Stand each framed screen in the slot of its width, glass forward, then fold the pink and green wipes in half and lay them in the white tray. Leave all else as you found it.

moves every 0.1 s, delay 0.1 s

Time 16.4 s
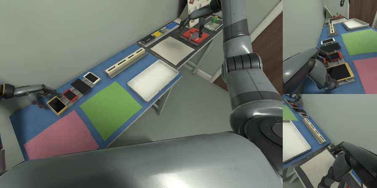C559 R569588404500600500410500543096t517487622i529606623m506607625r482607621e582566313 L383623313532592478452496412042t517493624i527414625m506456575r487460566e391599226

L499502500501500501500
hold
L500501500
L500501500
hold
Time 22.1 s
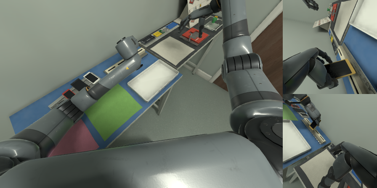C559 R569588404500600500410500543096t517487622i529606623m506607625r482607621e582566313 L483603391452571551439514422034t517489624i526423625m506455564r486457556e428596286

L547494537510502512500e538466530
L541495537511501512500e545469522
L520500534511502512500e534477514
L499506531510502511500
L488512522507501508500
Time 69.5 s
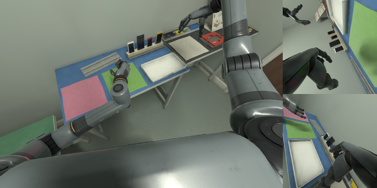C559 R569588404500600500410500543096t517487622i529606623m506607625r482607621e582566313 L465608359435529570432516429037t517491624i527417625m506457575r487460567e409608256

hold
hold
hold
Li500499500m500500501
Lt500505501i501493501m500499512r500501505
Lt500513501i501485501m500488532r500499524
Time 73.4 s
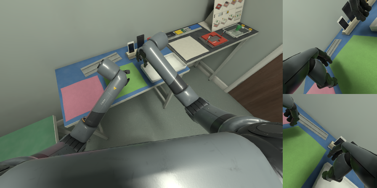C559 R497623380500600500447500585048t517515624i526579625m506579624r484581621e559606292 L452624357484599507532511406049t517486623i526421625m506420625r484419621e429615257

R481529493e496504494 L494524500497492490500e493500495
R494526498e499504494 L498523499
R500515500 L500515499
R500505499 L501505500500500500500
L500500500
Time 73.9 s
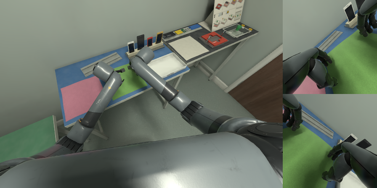C559 R487637377500600500453500588050t517514624i527580625m506580624r484581621e556608289 L449635357500600501545501411049t517486623i526421625m506420625r484419621e427615255

R500500500
hold
hold
R501506500501501500500 L500506500
R501511500 L500512500
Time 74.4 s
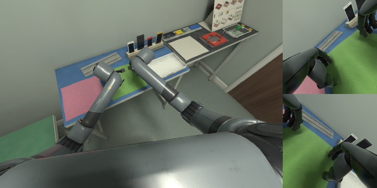C559 R487637376500600500453500588050t517514624i527580625m506580624r484581621e556608289 L450635357500600501545501411049t517486623i526421625m506420625r484419621e428615255

R500512500 L499513500
R500510501 L499510500501500499500
R500509500 L500509500
R500508500 L500508500500500500500
hold
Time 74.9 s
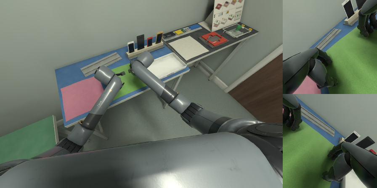C559 R487642377500600501453499588050t517514624i527580625m506580624r484581621e556609287 L449641357501600501545501411049t517486623i526421625m506420625r484419621e427616253

hold
L500502500
hold
Li500499499
Rt500500499
R500501500 L500501500t500501500
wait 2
Rt502515501i499490500m500491501r501489500 Li500500501
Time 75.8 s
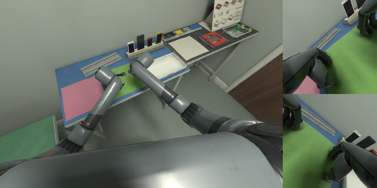C559 R487643377500600501453499588051t517513623i527580625m506580624r484581621e556609287 L449642358501600501545501411050t517486623i527420624m506420624r484419621e427616253

Rt502519501m500490500r501492502 Lt499501501
Rt502519501i499490500m500489500r501492502
Rt503522498i499490499m500489498r501491501
Rt503519497i499490499m500489498r501489499
Ri499489498m500489497r501489498
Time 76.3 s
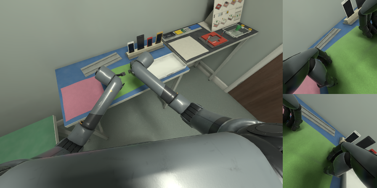C559 R487643377500600501453499588018t519532624i525566625m506566624r486568623e556609288 L449642358501600501545501411049t517486624i527420625m506420624r484419621e427616253

Ri499490498m500489497r501491498
Ri499489497m500489497
Ri499491497m500491497 Lt500502499
hold
hold
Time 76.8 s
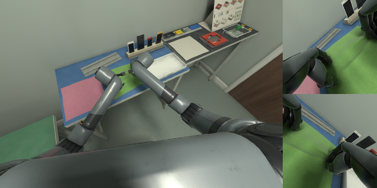C559 R487643377500600501453499588000t521541623i524553622m506552620r487557621e556609287 L449642358501600501545501411050t517486624i527420625m506420624r484419621e428616253

Lt500502500
Rm500498499
Lt501493500i499507499m500507500r501507500
Lt503481501i499507501m500507502r501509501
Lt503480500i499510500m500510500r501508502
Lt504478499i499509500m500511499r501508501
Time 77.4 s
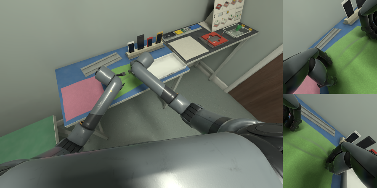C559 R487643377500600501453499588000t520540623i524551621m506551620r487557621e556609287 L449642358501600502545501411037t518479624i526425625m506424626r485426622e427616253

Lt504478497i499512499m500512498r501510500
Lt504476495i499511499m500511498r501511499
Lt503481495i499511498m500511497r501511498
Lt501495499i499512497m500511497
Lt500502500i499512496m500511496
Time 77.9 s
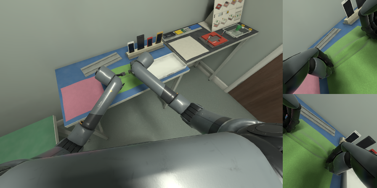C559 R487643377500600501453499588000t521540623i524551621m506551620r487557621e556609287 L449642357501600501545501411000t522453622i525438625m506441623r486441622e428616253

Li499513496m500508497
Lt500501500i499512496
hold
Lt500499500
hold
hold
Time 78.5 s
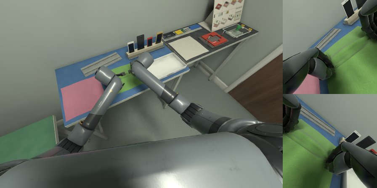C559 R487643377500600501453499588000t521540623i524551621m506551620r487557621e556609287 L449642358501600502545501411000t522459623i524444624m506451619r487443621e427616253

hold
R500494500 L500496500
R500487500 L500489500
R500479500 L500480501
R500474500 L500474500
R500472500 L501472500
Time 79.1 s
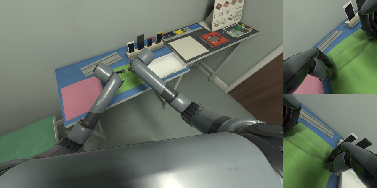C559 R487637377500600501453499589000t520539623i524552621m506550620r487557621e556608288 L449635357501600501545501411000t521460623i524447622m506451619r487443621e428616254

R500475500 L500475500
R500486500 L500486500
R500495500 L500495500
hold
hold
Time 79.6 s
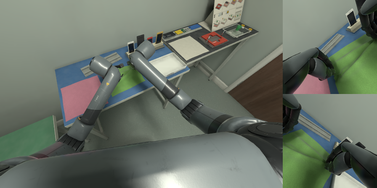C559 R487628377500600501454499589000t520539623i524552621m506550620r487557621e556607291 L449627357501600501545501411000t521460623i524447622m506451619r487443621e428615257

R500502500 L501502501t496506500i501493502m500490505r500497500
R501504501 L501505502t496512500i501487502m500484505r499491500
R501505501 L501506503t496517500i502483502m500481504r499488500
R501505501 L501505502t498519500i502482501m500482501r499484500
R501505501 L501505502t499517500i501484500m500484500
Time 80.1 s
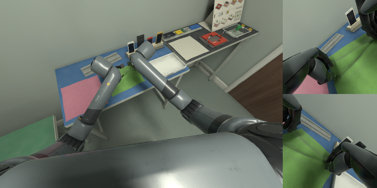C559 R488630377500600501454499589000t520539623i524552621m506550620r487557621e556607290 L450629358501600501545501411022t517473624i525433624m506434624r486433621e429615257

R501505501 L500506502m500489500r499489500
R501505500 L500505502
R501504500 L500505502
R502504501 L501505502
R502505501 L501505502
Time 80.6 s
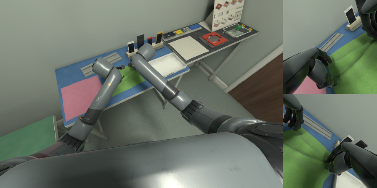C559 R488632377500600501453499589000t520539623i524552621m506550620r487557621e556607290 L450632359501600501545501411050t517487623i527420624m506420624r484420621e429615257

R501505501 L501505502
R501505501 L500505502
R501505500 L500505502
R501504500 L500505502
hold
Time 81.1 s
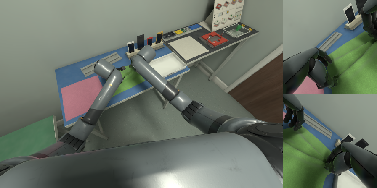C559 R489635378500600501453499589000t520539623i524552621m506550620r487557621e556607289 L450635361501600501545501411050t516487623i527420624m506420624r484420621e429615257

hold
R500500500
L500500500
R500501500 L500501500
R500505500 L500506500e496499499
R500510500 L500511500
R500511500 L500512500
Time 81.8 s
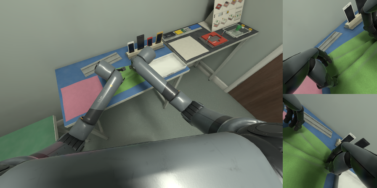C559 R489637378500600501453499589000t520539623i524552621m506550620r487557621e556608289 L450637361501600501545501411050t516487623i527420624m506420624r484420621e428615257

R500511499 L500511500
R500509500500500501500 L500509499
R500507500 L500508499
hold
hold
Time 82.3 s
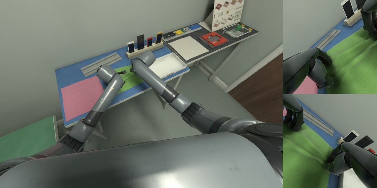C559 R489642378500600501453499589000t520539623i524552621m506550620r487557621e556609288 L450642361501600501545501411050t516487623i527420624m506420624r484420621e428615256

hold
Lt502491500i499508500m500508500r501508500
Lt503483501i499507501m500507502r501507502
Lt503480500i499508501m500510500r501507502
Lt504479499i499509500m500511499r501508501
R500501501 Lt504477497i499510499m500512498r501510500
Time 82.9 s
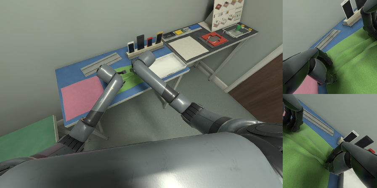C559 R489642378500600501453499589000t520539623i524552621m506550620r487557621e556609288 L450642361501600501545501411031t518476625i526428625m506429625r485428623e428615256

Li499511499m500511498r501511499
L499503501i499511498m500511497r501511498
Li499511498m500511497
Li499512497m500509497
Li499510497
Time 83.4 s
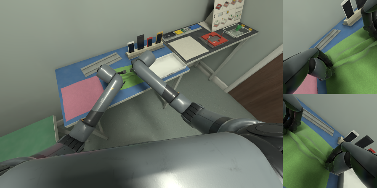C559 R489642378500600501454499589000t520539623i524551621m506550620r487557621e556609288 L450642361501600501545501411000t521459623i524442624m506446621r487443621e428615256

hold
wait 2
R500494500 L500495499
R500487500 L500488499
R500479500 L500479500
R500474499 L500474501
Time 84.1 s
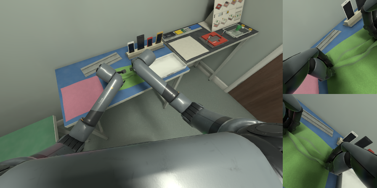C559 R489640378500600501454499589000t520539623i524551621m506550620r487557621e557608288 L450640361501600501545501411000t521460623i524444624m506449621r487443621e428615256

R500472500 L501473501
R500475500 L501475500
R500485500 L500485500
L500495500
hold
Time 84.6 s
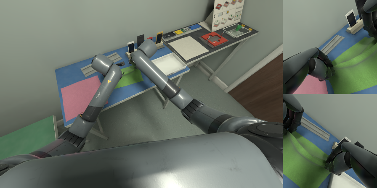C559 R489627378500600501454499589000t520539623i524552621m506550620r487557621e556606291 L450628361501600501545501411000t521461623i524444624m506449620r487443621e429614260

hold
hold
R496484502501500500500 L498484500501500501500
R494467505502500501500 L496466501502500501500
R497458508503500501500 L497456502503500501500e497492517
R505459511504500502500 L503456505503500502500e499490521
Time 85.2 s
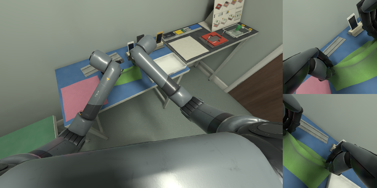C559 R488620379499600503454497589000t520539623i524552621m506550620r487557621e555604294 L449620361500600503545503411000t521461623i524444624m506449620r487443621e429613262

R523471516505500503500 L521467512505500503500e501487525
R540485520506499503500 L540481518506500504500e504485527
R550496522507499504500 L549492520507500504500e506483527
R551499522507500504500 L552498521507500503500e509482527
R551501521506500503500 L551501521507499503500e509478530
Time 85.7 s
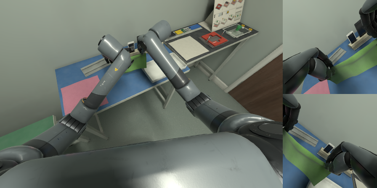C559 R502607389494599513453486587000t521539623i524551621m506550620r487557621e562602296 L463606368494599513545514412000t521461623i524444624m506449620r487443621e430605276

R550501521507499503500 L550501521507499503500e509473533
R550501522507500504500 L550501521507500503500e514470532
R551501522507500504500 L551501521507500503500e526474526
R551500521507500503500 L552500522507500503500e538478519
R550501521507500503500 L552500521507500503500e545479514
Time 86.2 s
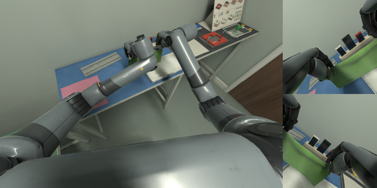C559 R530608401487596525454472584000t521539623i524551621m506550620r487557621e575601292 L491606380487596525544528415000t521461623i524444624m506449620r487443621e439591292

R549500521507500504500 L551501520507500502500e546474512
R545502521507500504500 L547503520507500502500e543468511
R527506521508500504500 L528507521508500503500e530473508
R507510520508500504500 L508510521508501504500e516484504
R497508512 L498507513505501502500e505494501
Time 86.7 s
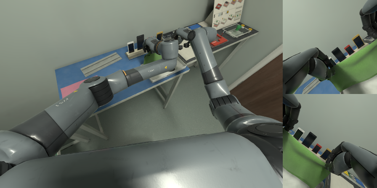C559 R552610414480591537456458579000t520539623i524551621m506550620r487557621e582597292 L514607392480591537543542420000t521461623i524444624m506449620r487443621e461576299

L497503504
R498499499501500500500
hold
L500500500
hold
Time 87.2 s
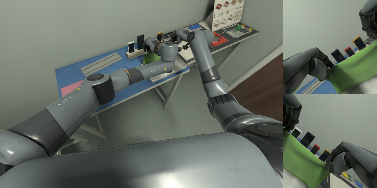C559 R552612417478589541457454577000t520539623i524552621m506550620r487557621e581598293 L515609395478588542541547422000t521461623i524444624m506449620r487443621e463575300

hold
hold
R499499500 L499500500
L499500500
R499500500
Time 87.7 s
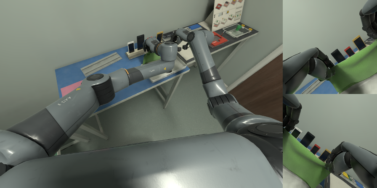C559 R552612417478589541457454577000t520539623i524552621m506550620r487557621e581598293 L514609396478588541541547422000t521461623i524444624m506449620r487443621e463575299

hold
hold
hold
hold
hold
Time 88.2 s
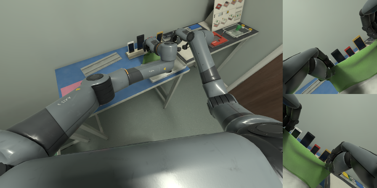C559 R552612417478589541457454577000t520539623i524552621m506550620r487557621e581598293 L514609396478588541541547422000t521461623i524444624m506449620r487443621e463575299

hold
hold
hold
hold
hold
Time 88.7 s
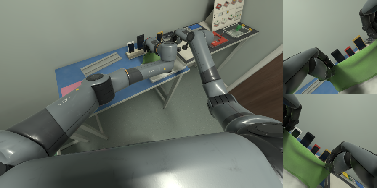C559 R552612417478589541457454577000t520539623i524552621m506550620r487557621e581598293 L514609396478588541541547422000t521461623i524444624m506449620r487443621e463575299

hold
hold
hold
hold
hold
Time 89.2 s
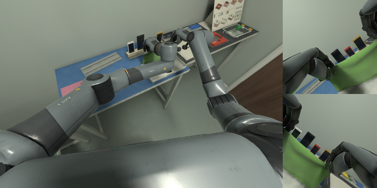C559 R552612417478589541457454577000t520539623i524552621m506550620r487557621e581598293 L514609396478588541541547422000t521461623i524444624m506449620r487443621e463575299

R500510500 L500510499e500500500
R500520500 L500520499e501500499
R502525497 L501524498e502500499
R504524494 L504523494500500499500e502501499
R506522489499500500500 L506521489e502501499
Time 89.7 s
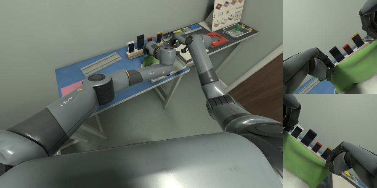C559 R552619416478589541457454577000t520539623i524552621m506550620r487557621e580599292 L514616395478588541541547422000t521461623i524444624m506449620r487443621e464575299

R508519485 L508519485499500499500e501501499
R510517483499500499500 L509517483e500501499
R510517482 L509517482e501501499
R509517483499500499500 L509517482498500499500e502500499
R509517483498500499500 L509516482e503499499
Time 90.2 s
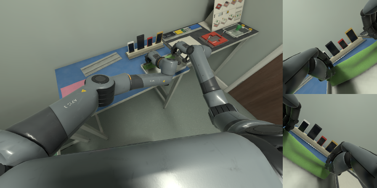C559 R556629409479589539456455578000t520539623i524552621m506550620r487557621e583604284 L518627387479589541542546422000t521461623i524444624m506449620r487443621e464576299

R509515484497500499500 L509515483497500499500e503498500
R509514484496500498500 L509513484495500498500e502496501
R508511485494500497500 L508510485494500496500e500494504
R508509486492500496500 L507508486493500496500e498492504
R507507487492500496500 L506507487491500496500e498491504
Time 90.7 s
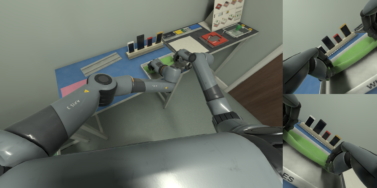C559 R561638399482593533455462581000t520539623i524551621m506550620r487557621e586606277 L523635378483592535544539419000t521461623i524444624m506449620r487443621e465574299

R507506487492500496500 L507506488492500496500e499491504
R505504492495500497500 L505504492495500497500e499494503
hold
hold
hold
